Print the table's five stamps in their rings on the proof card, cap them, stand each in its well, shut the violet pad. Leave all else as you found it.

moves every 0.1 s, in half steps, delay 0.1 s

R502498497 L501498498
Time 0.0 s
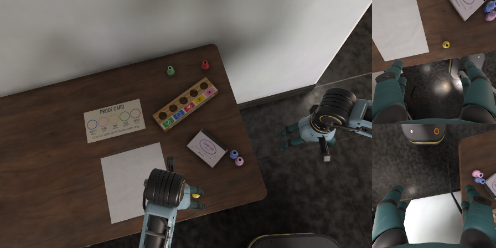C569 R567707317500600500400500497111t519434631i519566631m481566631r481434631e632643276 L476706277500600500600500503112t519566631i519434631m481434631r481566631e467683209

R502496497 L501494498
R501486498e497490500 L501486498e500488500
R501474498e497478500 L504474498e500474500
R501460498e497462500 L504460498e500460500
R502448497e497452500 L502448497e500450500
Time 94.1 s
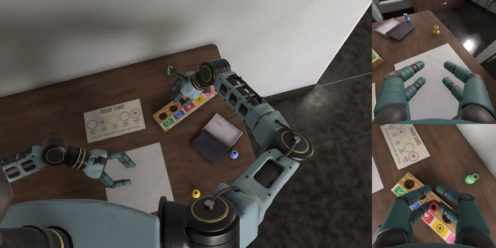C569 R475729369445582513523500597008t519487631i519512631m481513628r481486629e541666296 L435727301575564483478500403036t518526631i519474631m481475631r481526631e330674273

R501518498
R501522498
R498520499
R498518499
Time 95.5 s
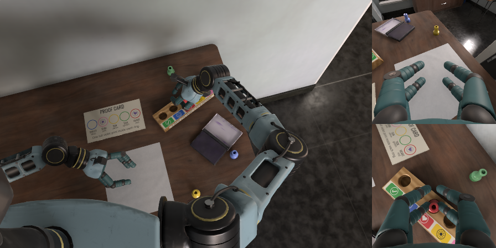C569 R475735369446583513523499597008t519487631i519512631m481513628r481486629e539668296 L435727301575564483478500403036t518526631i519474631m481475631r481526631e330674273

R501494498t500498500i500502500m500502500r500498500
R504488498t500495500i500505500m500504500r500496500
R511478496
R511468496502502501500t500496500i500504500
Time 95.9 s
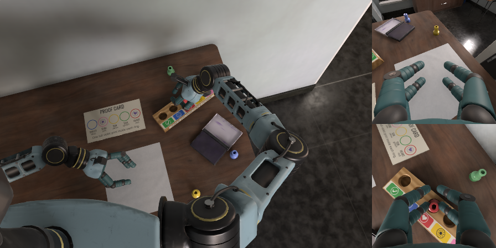C569 R475735369446583513522499597012t519485631i519514631m481516629r481484629e539668296 L435727301575564483478500403036t518526631i519474631m481475631r481526631e330674273

R486462505502514501500t500497500i500504500m500500501r500499501
R453464520500530500500m500500501
R420476543500548500500m500501502r500499502
R407490560499562502500
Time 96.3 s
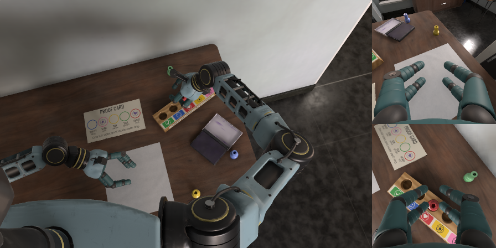C569 R474729370447583518530499596021t519481631i519519631m481518630r481482630e541666296 L435727301575564483478500403036t518526631i519474631m481475631r481526631e330674273

R429498584500572503500r500499501
R465502599502576501500m500501500e432510544
R504502601503570502500e441502538
R526502592503558502500
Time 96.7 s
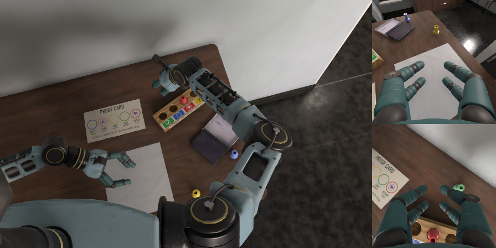C569 R462728383457583536564500577023t519480631i519519631m481519631r481481631e530669303 L435727301575564483478500403036t518526631i519474631m481475631r481526631e330674273

R531502571502544501500
R526502549503530500500
R517500528
R507500510501508498500
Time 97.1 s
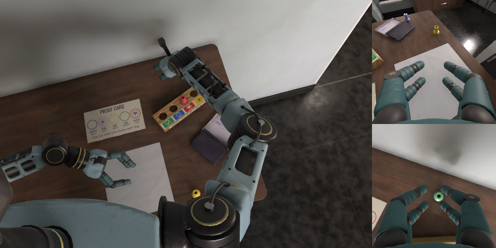C569 R466729397468582547583500556023t519480631i519520631m481519631r481481631e523668307 L435727301575564483478500403036t518526631i519474631m481475631r481526631e330674273

R504500501
hold
hold
hold
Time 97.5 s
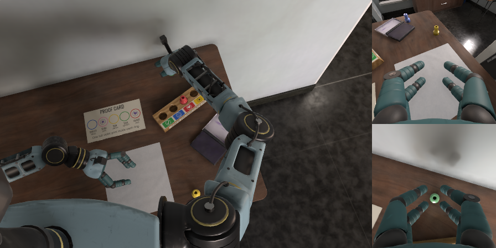C569 R467729399470582549585500553023t519480631i519520631m481519631r481481631e522668308 L435727301575564483478500403036t518526631i519474631m481475631r481526631e330674273

hold
R498518506t500498500i500503500m500503500r500497500
R496536512
R494544515t500498500i500502500
R494536515
R494522511
